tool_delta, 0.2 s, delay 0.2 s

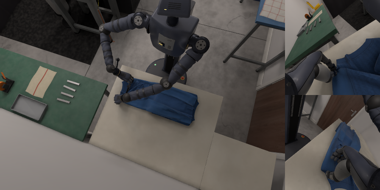R -226 1368 523, 9 100 -3, 95 -10 -31, 43, tips 15 18 124, 21 76 125, 4 76 126, -12 76 121, -28 78 109. L -296 1379 336, 3 100 -1, 98 -3 -21, 0, tips 15 -35 124, 21 -50 125, 8 -48 126, -13 -47 121, -28 -49 110. Base. Camera 2196, -7 96 26, 100 8 0

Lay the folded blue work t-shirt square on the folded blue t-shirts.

R499500503501500500499t500500500i500500500m499500500r500500500l500500500 L500501504500500500500t505465483i498521490m497511494r500500500l500500500 B500500500
